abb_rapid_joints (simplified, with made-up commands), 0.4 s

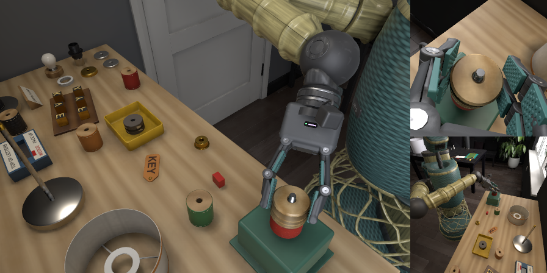R joints 107 3 97 121 65 55 62, 421 396 158, 24 75 -62, 95 -30 -1, 55. Torso joints 404. Camera 495 660 547, 12 -71 -69, -99 -12 -6
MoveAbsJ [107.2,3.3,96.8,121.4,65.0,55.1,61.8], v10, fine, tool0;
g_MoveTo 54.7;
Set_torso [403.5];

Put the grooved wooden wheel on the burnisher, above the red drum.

MoveAbsJ [107.2,3.3,96.7,121.4,64.8,55.1,61.8], v10, fine, tool0;
g_MoveTo 67.9;
